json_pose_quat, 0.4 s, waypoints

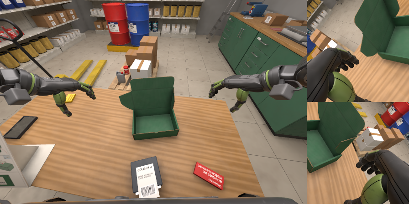R 373 -274 1107, 3 3 -100, 82 56 4, 73, tips 15 3 124, 21 91 125, 4 91 125, -13 91 122, -28 93 108. L 370 263 1108, 4 -2 -100, -82 57 -4, 84, tips 15 2 124, 21 -96 126, 4 -96 126, -13 -96 122, -27 -95 107. Base. Head -1 48. Camera 100 -6 1414, 67 -1 -74, -2 -100 0
{"right": {"position": [0.373, -0.274, 1.107], "rotation": [0.009, 0.466, 0.884, 0.020], "gripper": 0.073, "thumb": [0.015, 0.003, 0.124], "index": [0.021, 0.091, 0.125], "middle": [0.004, 0.091, 0.125], "ring": [-0.013, 0.091, 0.122], "little": [-0.028, 0.093, 0.108]}, "left": {"position": [0.370, 0.263, 1.108], "rotation": [0.011, -0.465, 0.885, -0.017], "gripper": 0.084, "thumb": [0.015, 0.002, 0.124], "index": [0.021, -0.096, 0.126], "middle": [0.004, -0.096, 0.126], "ring": [-0.013, -0.096, 0.122], "little": [-0.027, -0.095, 0.107]}, "base": [0.000, 0.000, 0.000], "head": [-0.017, 0.837]}

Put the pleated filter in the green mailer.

{"right": {"position": [0.373, -0.270, 1.107], "rotation": [0.010, 0.467, 0.884, 0.018], "thumb": [0.015, 0.004, 0.124], "middle": [0.005, 0.091, 0.125], "ring": [-0.013, 0.090, 0.121]}, "left": {"position": [0.370, 0.267, 1.108], "rotation": [0.010, -0.465, 0.885, -0.020], "little": [-0.028, -0.097, 0.106]}, "base": [0.002, 0.059, -0.015]}
